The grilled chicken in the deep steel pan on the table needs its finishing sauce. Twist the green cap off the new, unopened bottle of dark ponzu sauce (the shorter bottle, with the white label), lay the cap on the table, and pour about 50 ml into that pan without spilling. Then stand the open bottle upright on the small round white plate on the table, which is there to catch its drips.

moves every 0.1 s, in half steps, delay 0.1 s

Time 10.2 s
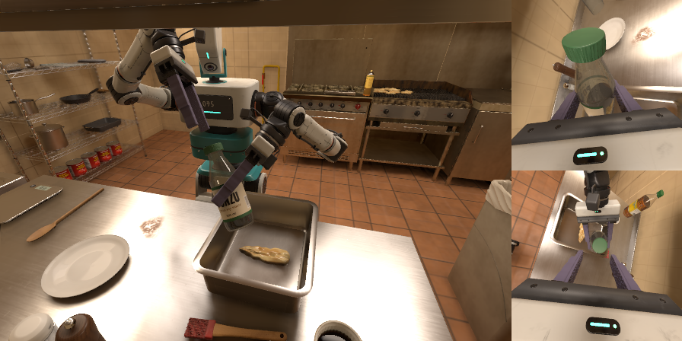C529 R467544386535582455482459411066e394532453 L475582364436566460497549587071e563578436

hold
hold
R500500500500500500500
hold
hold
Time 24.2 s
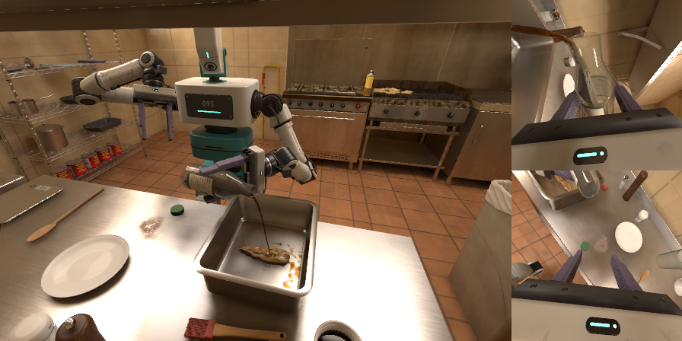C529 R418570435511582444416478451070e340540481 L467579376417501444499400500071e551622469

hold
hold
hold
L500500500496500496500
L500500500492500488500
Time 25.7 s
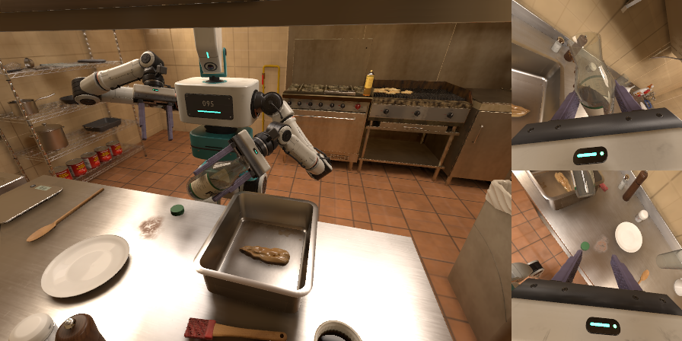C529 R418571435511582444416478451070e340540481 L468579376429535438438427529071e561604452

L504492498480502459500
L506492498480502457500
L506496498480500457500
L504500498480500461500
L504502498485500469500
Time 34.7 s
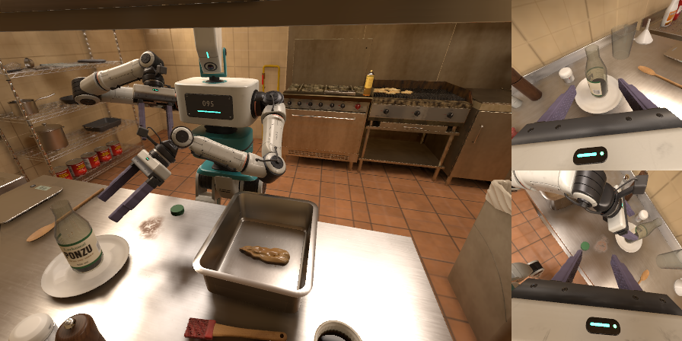C529 R418570435511582444416478451070e340540481 L403594372436550442433500574104e512593426

hold
hold
hold
hold
hold
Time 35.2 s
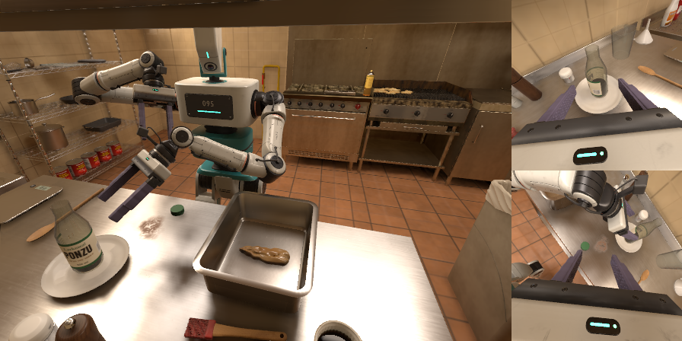C529 R418570435511582444416478451070e340540481 L403594372436550442433500574104e512593426

hold
hold
hold
hold
hold
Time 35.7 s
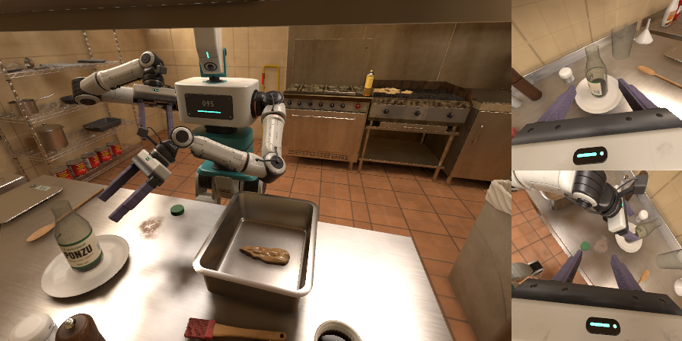C529 R418570435511582444416478451070e340540481 L403594372436550442433500574104e512593426

hold
hold
hold
hold
hold
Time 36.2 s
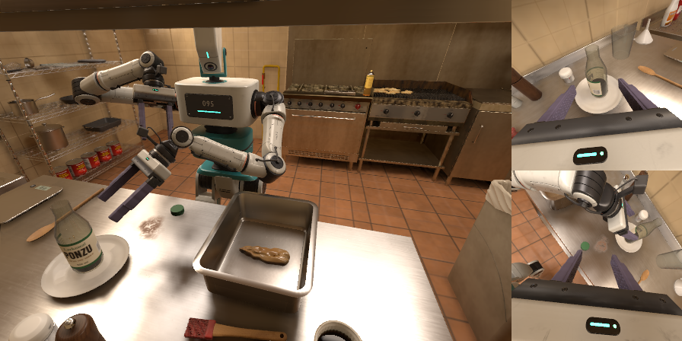C529 R418570435511582444416478451070e340540481 L403594372436550442433500574104e512593426

done
